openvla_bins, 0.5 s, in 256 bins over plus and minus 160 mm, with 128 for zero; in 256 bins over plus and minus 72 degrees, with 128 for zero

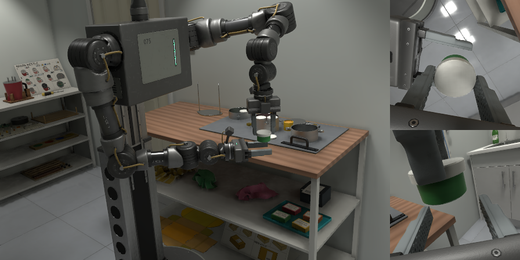R 257 65 1354, 100 -7 -1, 2 32 -95, 64. L 244 3 1338, 7 95 31, 100 -7 0, 53. Base. Camera 1438, -7 -95 -32

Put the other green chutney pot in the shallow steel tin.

128 128 128 128 128 128 148 149 104 207 127 112 123 95 128 128 128
